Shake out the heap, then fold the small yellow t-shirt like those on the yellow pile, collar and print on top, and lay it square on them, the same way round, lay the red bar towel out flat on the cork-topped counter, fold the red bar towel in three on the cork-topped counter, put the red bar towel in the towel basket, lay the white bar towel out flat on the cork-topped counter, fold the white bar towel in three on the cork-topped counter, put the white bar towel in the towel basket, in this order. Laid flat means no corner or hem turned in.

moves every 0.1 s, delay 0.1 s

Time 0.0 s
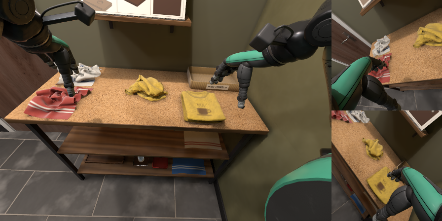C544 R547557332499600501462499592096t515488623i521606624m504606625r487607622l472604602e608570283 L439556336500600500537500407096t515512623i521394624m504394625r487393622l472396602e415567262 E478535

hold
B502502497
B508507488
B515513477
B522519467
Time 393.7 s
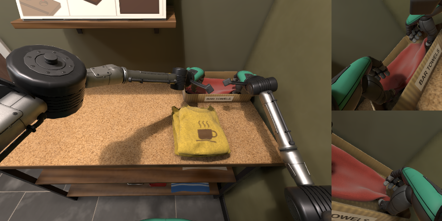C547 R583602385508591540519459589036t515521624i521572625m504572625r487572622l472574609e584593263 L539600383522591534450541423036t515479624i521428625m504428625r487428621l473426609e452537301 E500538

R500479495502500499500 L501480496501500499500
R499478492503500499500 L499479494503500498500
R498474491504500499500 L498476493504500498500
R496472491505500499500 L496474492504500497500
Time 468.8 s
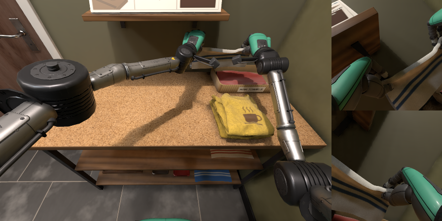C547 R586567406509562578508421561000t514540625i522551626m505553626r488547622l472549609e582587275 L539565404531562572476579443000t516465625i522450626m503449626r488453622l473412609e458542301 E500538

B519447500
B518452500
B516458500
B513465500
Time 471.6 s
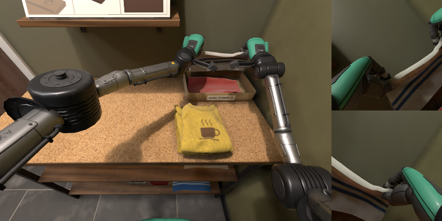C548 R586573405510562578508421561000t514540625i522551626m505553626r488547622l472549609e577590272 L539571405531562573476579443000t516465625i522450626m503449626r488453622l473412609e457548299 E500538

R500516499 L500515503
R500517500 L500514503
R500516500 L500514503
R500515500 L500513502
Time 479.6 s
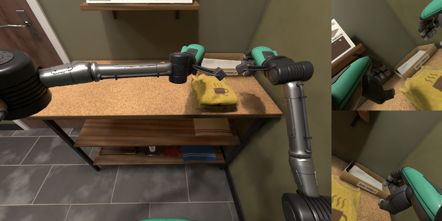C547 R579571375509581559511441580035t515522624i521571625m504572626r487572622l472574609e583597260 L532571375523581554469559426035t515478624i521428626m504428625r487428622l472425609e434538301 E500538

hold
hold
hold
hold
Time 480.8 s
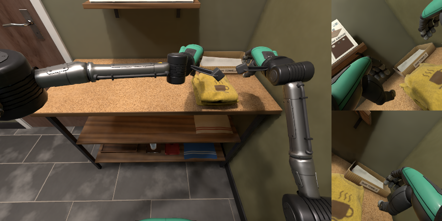C548 R577572373508581558510441580051t515514624i521580625m504580626r487581622l472582609e582597257 L529571373522581554469559425052t515486624i521420626m504419625r487419622l473417609e429538299 E500538

R488497486500497500500t500482500i500514501m500517500r500515499l500514496 L481498486500498500500t500518500i500484500m500483500r500482500l500486495
R488497486500498500500t500483499i500514500m500517500r500515500l500512495 L481497486500497500500t500516499i500484499m500483500r500485500l501491496e482496495
R488498486500498500500t500489498i500509499m500512499l500509496 L480497486500497500500t500512498i500489498l500493496e482495494
R488498486499497500500i500507498r500506500l499506497 L480498486499498500500r500493500l499493497
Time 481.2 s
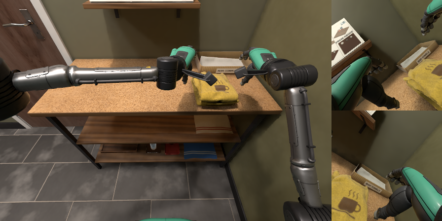C548 R573571368506581559508441580091t515493624i521599626m504600626r487598622l472599605e582598255 L522570367521581555472559424091t515506624i521400626m504400626r487400622l473403606e423537297 E500538

R487497486499497500500r500505500 L480499486499498500500l499494497
R487498486500497500500 L481498486500498500500t500501500
R488498486500497500500t500499500 L481498486500497501500
R488498486500497500500 L480498486
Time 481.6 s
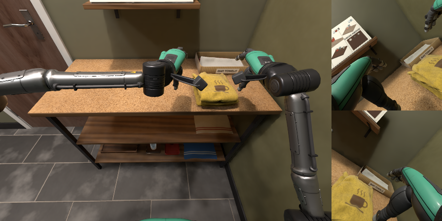C547 R566570361503581559504441581096t515488623i521605624m504606625r487607622l471605602e581600250 L512570361519580556475559423096t515513623i521394624m504394626r487393622l472396602e413537293 E500538

R488497486500497501500 L480497486499498500500e481495490
R487497486499497501500 L480497486499497500500e482495490
R487497486499497500500 L481498486500497500500e483497490
R488498486500497500500 L480498486500498500500
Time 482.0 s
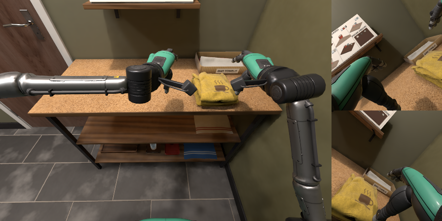C547 R562569356501581559501441581096t515488623i521605624m504606625r487607622l471605602e581601248 L504569355517581556477559422096t515513623i521394624m504394626r487393622l472395602e407536290 E500538

R488498486500497500500 L480498486500498500500
R488497487 L481497487500497501500
R490498489500498500500 L485498489
R493499492 L489499492499499500500
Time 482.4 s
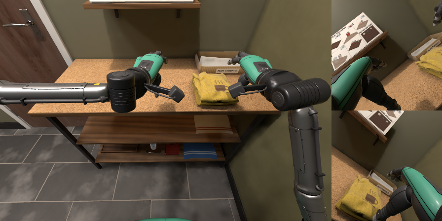C548 R556568350499581559498441581096t515488623i521606624m504606625r487607622l471605602e581602245 L496568349515581557480559422096t515513623i521394624m504394626r487393622l472395602e400536285 E500538

L494500496
hold
R500500500
hold
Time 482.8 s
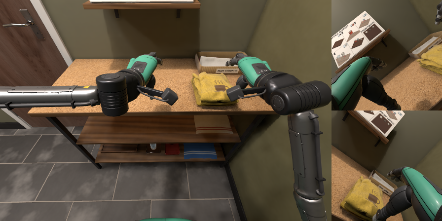C548 R554568347498581559497441581096t515488623i521606624m504606625r487607622l471605602e580603244 L492568347514581557481558421096t515513623i521394624m504394626r487393622l472395602e397536282 E500538

hold
hold
hold
R499499500
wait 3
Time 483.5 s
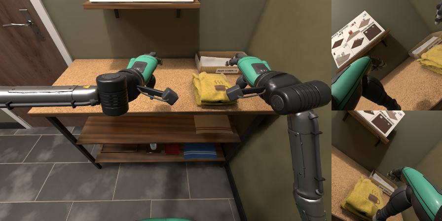C548 R554568347498581559497441581096t515488623i521606624m504606625r487607622l471605602e580603244 L492568347514581557481558421096t515513623i521394624m504394626r487393622l472395602e397536282 E500538

hold
hold
hold
hold
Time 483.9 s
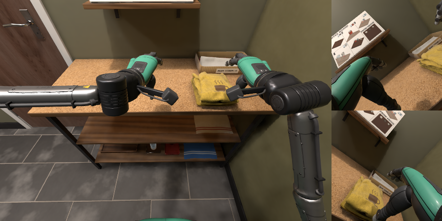C548 R554568347498581559497441581096t515488623i521605624m504606625r487607622l471605602e580603244 L492568347514581557481558421096t515513623i521394624m504394626r487393622l472395602e397536282 E500538

hold
hold
hold
hold
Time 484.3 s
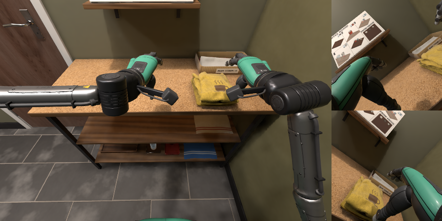C548 R554568347498581559497441581096t515488623i521606624m504606625r487607622l471605602e580603244 L492568347514581557481558421096t515513623i521394624m504394626r487393622l472395602e397536282 E500538

done
